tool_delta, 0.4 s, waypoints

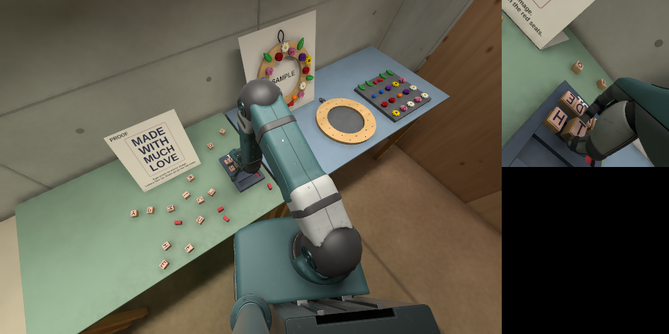R -66 892 516, 3 99 14, -53 -10 84, 13, tips 15 26 124, 16 64 125, 6 45 63. Base. Camera 945, 0 87 49, 100 0 0

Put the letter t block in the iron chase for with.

R501497505500500500487t501512497i502489497m500500500 B500500500
